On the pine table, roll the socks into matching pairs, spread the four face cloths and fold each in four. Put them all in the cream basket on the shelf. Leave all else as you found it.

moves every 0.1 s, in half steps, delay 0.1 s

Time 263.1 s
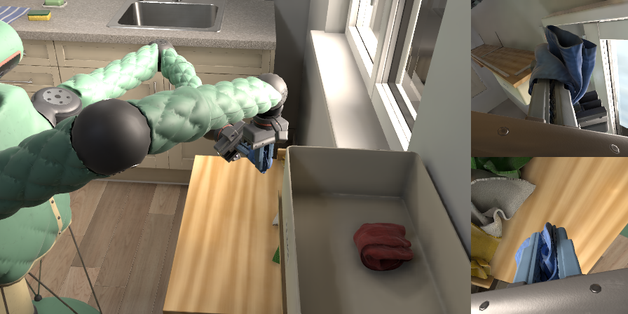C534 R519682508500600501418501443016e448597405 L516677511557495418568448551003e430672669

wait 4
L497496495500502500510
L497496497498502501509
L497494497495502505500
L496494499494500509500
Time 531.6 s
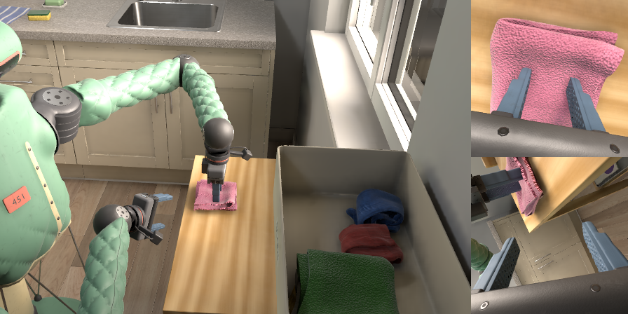C534 R454719505546547575475588460074e432691338 L488728534499600500490500400042e454680654

R493502513500504498500e501548513 L457500500501508502500
R493502513502504499500e499550514 L455500499501510504500
R495502513e498550516 L457502500501510504500
R495502511502502499500e496546516 L459502498499508504500
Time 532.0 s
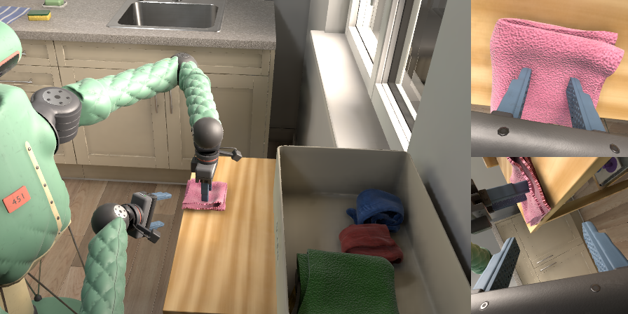C534 R453720507548545575475589462074e432701341 L480728534498600500484500401042e452680656

R493502511500502498500e496546516 L463502499500508502500
R494500509500502498500e493546513 L469500499500508502500
R497500505502502499500e489540510 L476500498501508504500
Re491524504 L484502498
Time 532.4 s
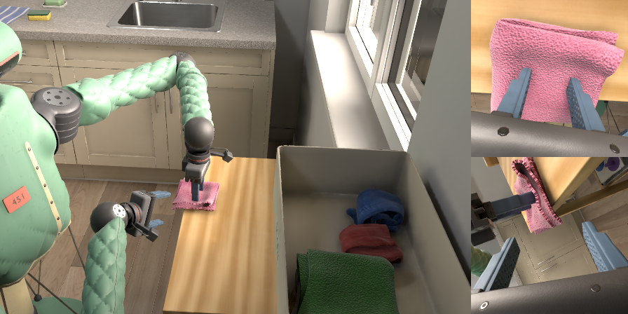C534 R452720510550545575475589463074e431711345 L474728534497600500479499402042e451679657

R498498500
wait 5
R498498500
hold
hold
L496488499
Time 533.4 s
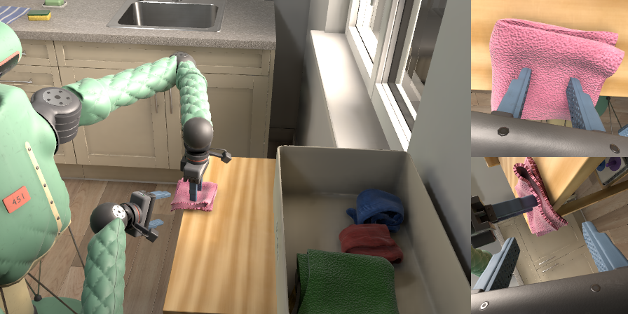C534 R452721510550544575475590464074e430714345 L473728534495600500477499403042e451679657

L500474500500502500500
L514450503500508500500
L531432508500514500504
L547426520499518498500
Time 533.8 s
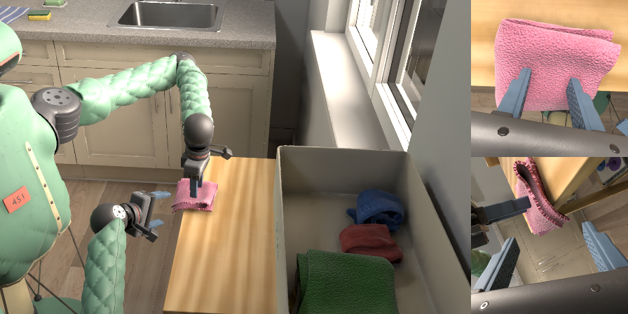C534 R452721510550544575475590464074e430714345 L474723535495600500475499403042e451678657

L553430536499520498505
L561434554500520498500
L562438565501520496505
L563442571501518496500
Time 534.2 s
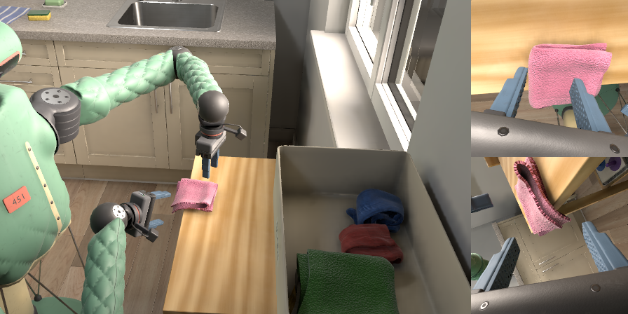C534 R452721510550544575475590464074e430714345 L485709542497600500462499408050e448674659

L559446570499518496504
L547458559501520496500
L536468546501518496500
L521480524500512498500
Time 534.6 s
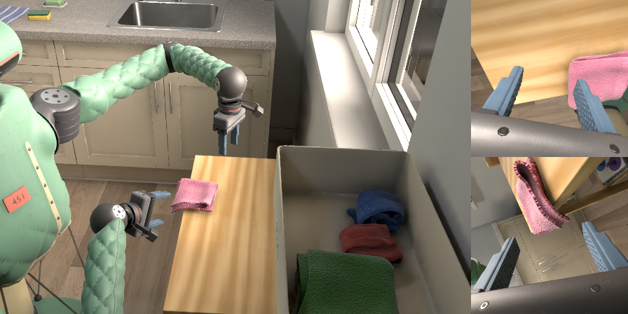C534 R452721510550544575475590464074e430714345 L498699556499600500449499414059e440671664

hold
L498496500
hold
hold
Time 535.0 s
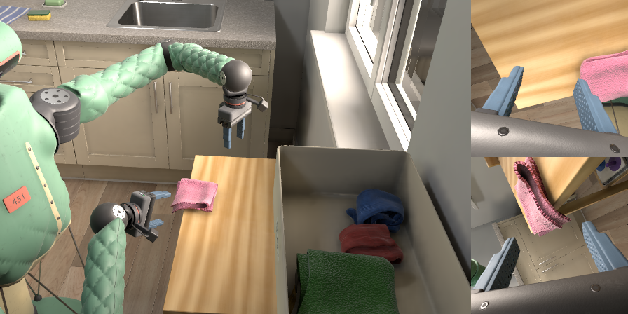C534 R452721510550544575475590464074e430714345 L501696559499600500445500417059e439670665

hold
R509506521500502500514e503544530
R521514542500502500528e512564552
R528522556500500500500e522554561
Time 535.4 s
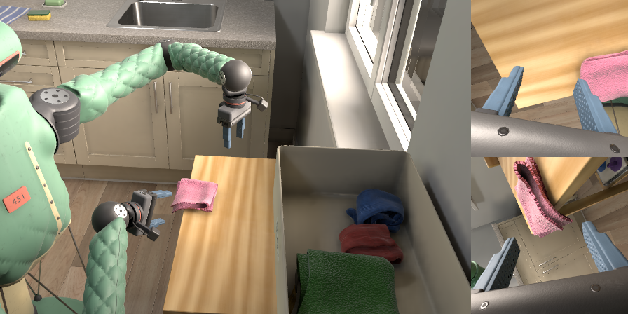C534 R454722513550544574475590464084e430717347 L500696559500600500445500416059e439670665

R530520555e528528556
R527522550e525522549
R526520543e521518542
R524518537e516514537
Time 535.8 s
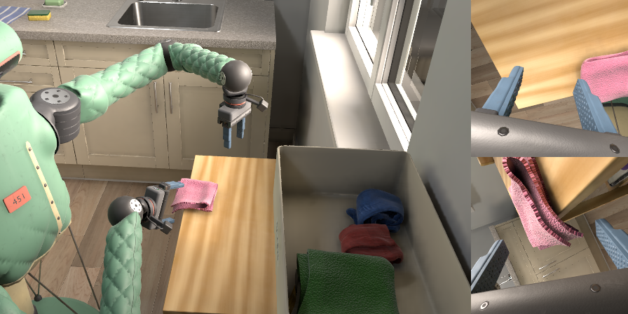C534 R460727524550544574475590464102e435726359 L501697559500600500445500416059e439670665

R523518534e514514534
R518516527e512512528
R511512521500500500481e509508521
hold
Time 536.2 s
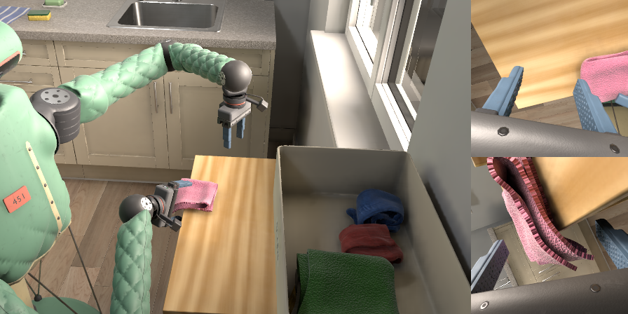C534 R465731531550544574475590464102e438729366 L501697559500600500445500416059e439670665

R495498497500500500460
R490494491
R489494493500500498467
R489494495
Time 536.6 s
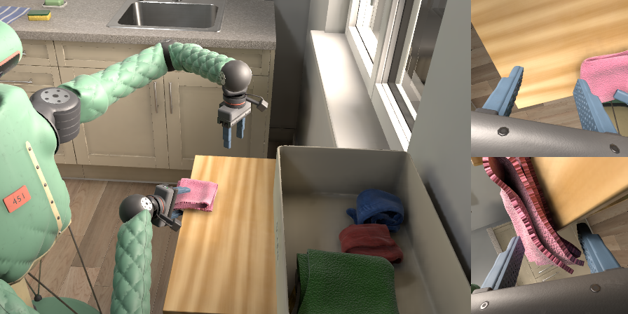C534 R464731531550544574475590464052e438729367 L501696559500600500445500416059e439670665

R491492494500500500490
R491492494500500500490
R491492496500500500490
R493492496500500500490
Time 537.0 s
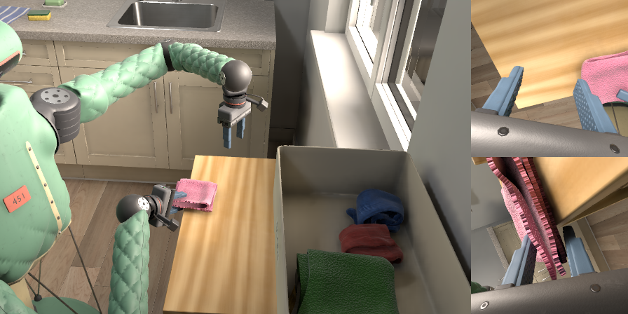C534 R463730530550544574475590464022e438730366 L501696559500600500445500416059e439670665

R497492497500500500490
R499492498500500500490
R497492497500500500493
R497494497500500500493
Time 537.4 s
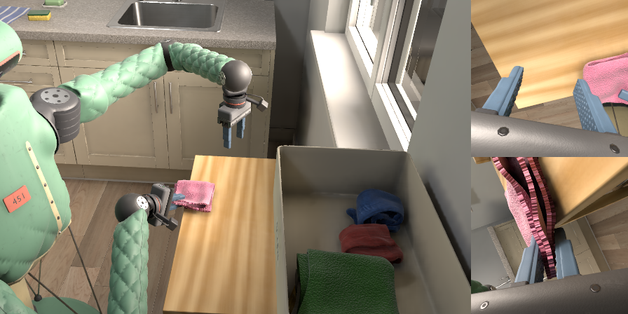C534 R462729529550544574475590464010e438729366 L501696559500600500445500416059e439670665

R498496500500500500495
R498498500500500498495e504494501
R498498500500500498495e502494499
hold
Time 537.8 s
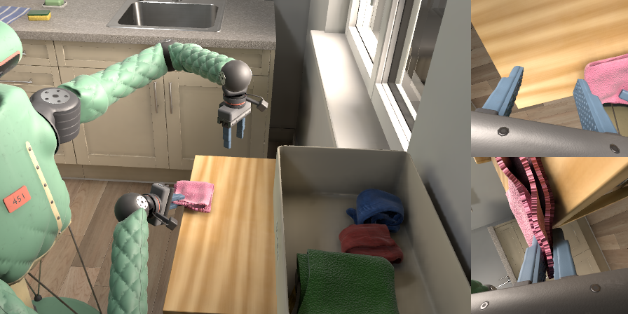C534 R462729529550544574475590463009e438729366 L501697559500600500445500416059e439670665

R498494500500500500500
R498480500495500503500
R500462500490500506500e536446511
R502446500488500507500e546426513
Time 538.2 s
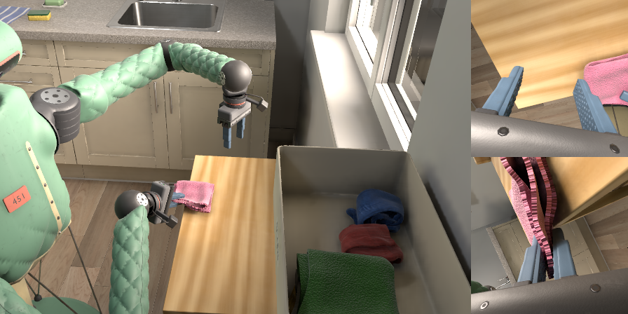C534 R462727529550547573474588462009e440727366 L501696559500600500445500416059e439670665

R504438499488500507500e546418513
R506434493487500509500e541410510
R508436485485502511500e536408505
R510430476483502510500e530402497
